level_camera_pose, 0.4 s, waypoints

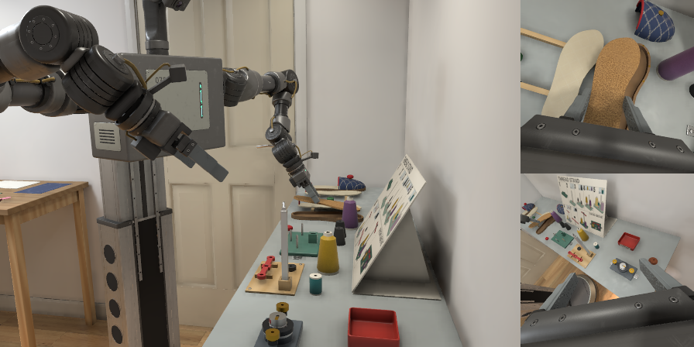R -97 119 726, 62 67 41, 51 5 -86, 110. L 196 396 1617, 54 84 -5, -12 2 -99, 58. Base. Camera 464, -1 18 98, 100 3 0
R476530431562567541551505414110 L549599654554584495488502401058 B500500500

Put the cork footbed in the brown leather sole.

L547600647554584495488502401052
